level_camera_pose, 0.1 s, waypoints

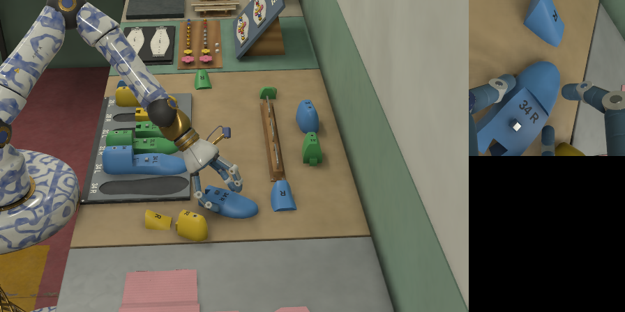R -28 1031 1369, 62 71 -33, -10 -35 -93, 70, tips 0 -49 147, 24 14 143, -44 27 147. Base. Camera 1078, -1 56 83, 100 2 0
R493758592562571467490465407070t500500500i500500500m500500500 B500500500

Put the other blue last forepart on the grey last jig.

R493756592555578470487473405083t500493500i512507502m494503500
